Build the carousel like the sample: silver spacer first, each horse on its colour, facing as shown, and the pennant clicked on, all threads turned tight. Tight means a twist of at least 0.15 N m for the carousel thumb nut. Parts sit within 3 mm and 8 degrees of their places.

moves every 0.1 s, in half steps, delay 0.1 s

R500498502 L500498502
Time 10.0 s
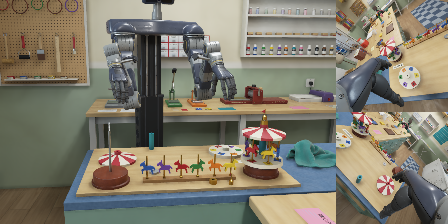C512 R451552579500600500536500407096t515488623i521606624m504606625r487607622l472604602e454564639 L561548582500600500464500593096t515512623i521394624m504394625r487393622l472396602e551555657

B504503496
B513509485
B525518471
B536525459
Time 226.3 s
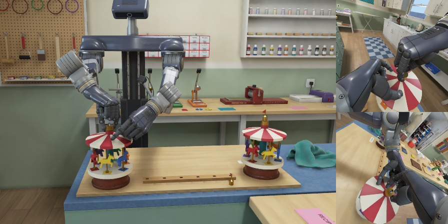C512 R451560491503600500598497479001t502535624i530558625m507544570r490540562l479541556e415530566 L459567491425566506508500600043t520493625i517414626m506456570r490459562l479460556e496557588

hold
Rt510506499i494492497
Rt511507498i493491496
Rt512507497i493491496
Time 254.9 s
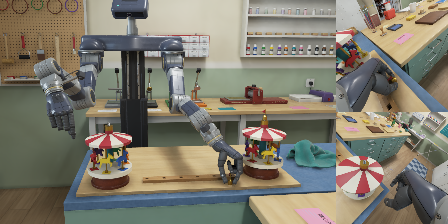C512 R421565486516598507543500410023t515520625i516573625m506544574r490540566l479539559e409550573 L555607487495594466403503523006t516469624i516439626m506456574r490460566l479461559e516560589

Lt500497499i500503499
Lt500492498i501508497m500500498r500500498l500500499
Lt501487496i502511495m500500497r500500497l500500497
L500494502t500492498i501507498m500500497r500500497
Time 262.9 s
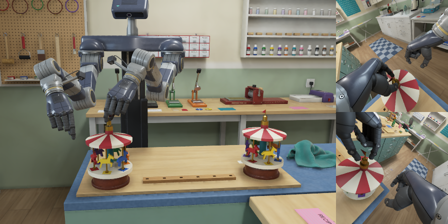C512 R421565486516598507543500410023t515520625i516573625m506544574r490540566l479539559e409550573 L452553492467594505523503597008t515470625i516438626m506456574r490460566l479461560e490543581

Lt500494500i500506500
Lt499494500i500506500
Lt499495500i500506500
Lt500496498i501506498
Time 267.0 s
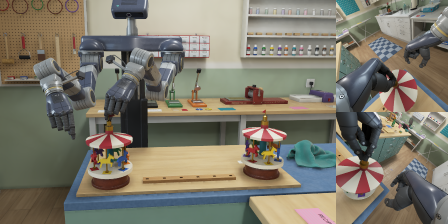C512 R421565486516598507543500410023t515520625i516573625m506544574r490540566l479539559e409550573 L451553492467594506524502597000t510458623i518452624m506456567r490458560l478460554e490542581

Lt508476489i504522488m500500499
Lt507479491i503520490
L510496499t503491497i501508497
L512496497496498500500t500501500i499498500m500500501r500500501
L512496499t500503500i500497500
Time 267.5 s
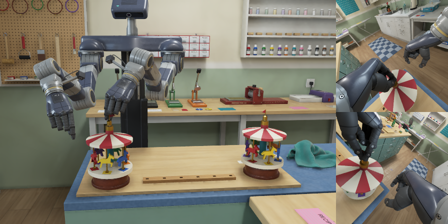C512 R421565486516598507543500410023t515520625i516573625m506544574r490540566l479539559e409550573 L451552492468594506524502597000t509458623i518452625m506456566r490458559l479459554e490542581

L510496501t500503500i500496500
Lt500503499i500495500
Lt503510500i498485499m500500503r500500502l500500502
Lt505514500i497478498m500500505l500502503
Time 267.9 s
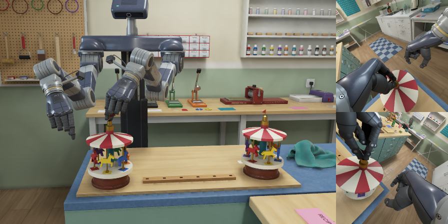C512 R421565486516598507543500410023t515520625i516573625m506544574r490540566l479539559e409550573 L451552492468594505523503597000t509463623i518449626m506456568r490458560l479459554e490542581

Lt504509501i496477496m500500505r500500502
Lt503503501i498490500m500500502r500500502l501501503
Li500501502m500500502r500500502
Li501506502r500500502
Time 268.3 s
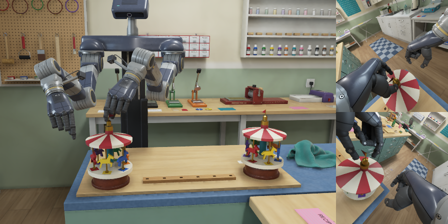C512 R422565486516599507543500410023t515520625i516573625m506544574r490540566l479539559e409550573 L452552492467594505523503597017t514474624i514427623m506456573r490459563l479461557e490542581

Ll500500501
Lr500501501l500500501
Lr500501501
hold
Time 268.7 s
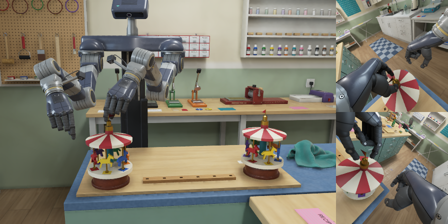C512 R421565486516598507543500410023t515520625i516573625m506544574r490540566l479539559e409550573 L452552492467594505523503597014t515473624i515432625m506456574r490459565l479461559e490542581

hold
L498488504r500500501
L497476506502502500500
L501464508
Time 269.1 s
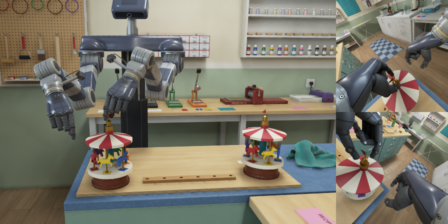C512 R421565486516598507543500410023t515520625i516573625m506544574r490540566l479539559e409550573 L452550492467594505523503597014t515473624i515432625m506456574r490460566l479461559e490542581

L507458511
L518460521
L529466532
L542470545
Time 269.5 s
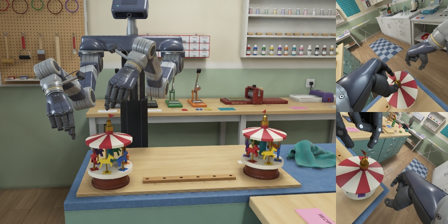C512 R421565486516598507543500410023t515520625i516573625m506544574r490540566l479539559e409550573 L454542495468594506524502597014t515473624i515432625m506456574r490459566l479461560e490539580

L555472555
L559480559
L555488555
L542494545502500500500
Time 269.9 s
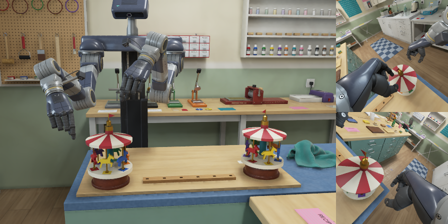C512 R421565486516598507543500410023t515520625i516573625m506544574r490540566l479539559e409550573 L465537506467594505523503597014t515473624i515432625m506456574r490459566l479461560e493545581

L531498533
L518498519
L507498507
hold
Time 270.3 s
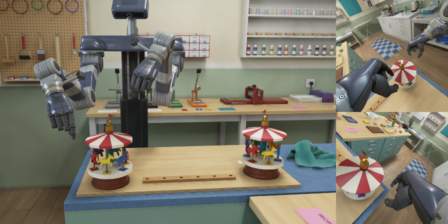C512 R421565486516598507543500410023t515520625i516573625m506544574r490540566l479539559e409550573 L471537512467594506523502597014t515473624i515432625m506456574r490459566l479461560e496549583

hold
hold
hold
L498500502
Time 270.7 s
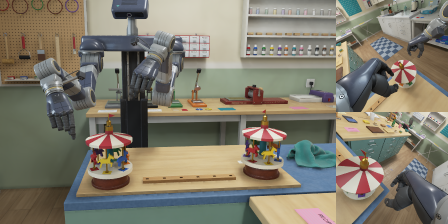C512 R421565486516598507543500410023t515520625i516573625m506544574r490540566l479539559e409550573 L471537512468594506523502597014t515473624i515432625m506456574r490459566l479461560e496548583

hold
hold
hold
hold
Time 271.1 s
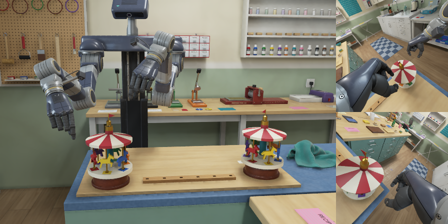C512 R421565486516598507543500410023t515520625i516573625m506544574r490540566l479539559e409550573 L470537512468594506523502597014t515473624i515432625m506456574r490459566l479461560e496548583

hold
hold
hold
hold
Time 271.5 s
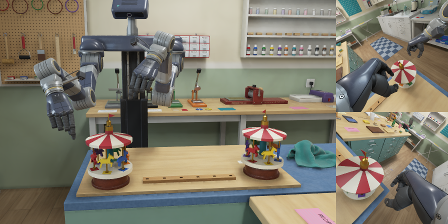C512 R421565486516598507543500410023t515520625i516573625m506544574r490540566l479539559e409550573 L471537512468594506523502597014t515473624i515432625m506456574r490459566l479461560e496548583

hold
hold
hold
hold
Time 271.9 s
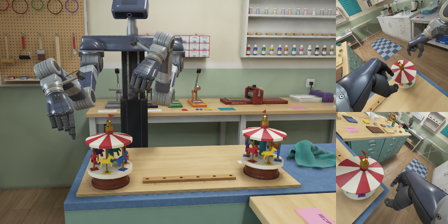C512 R421565486516598507543500410023t515520625i516573625m506544574r490540566l479539559e409550573 L470537512468594506523502597014t515473624i515432625m506456574r490459566l479461560e496548583

done
